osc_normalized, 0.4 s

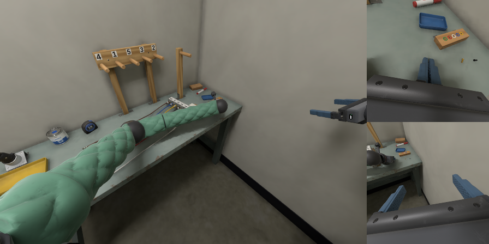R 661 -532 264, 85 27 -46, 40 -89 22, 110. L 982 -114 16, 80 12 -58, 14 -99 0, 3. Camera 145 3 577, 75 8 -65, 11 -99 0

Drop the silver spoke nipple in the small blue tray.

[0.000, 0.000, 0.000, 0.000, 0.000, 0.000, -1.00, 0.183, 0.029, 0.222, -0.004, 0.001, -0.008, 0.99]
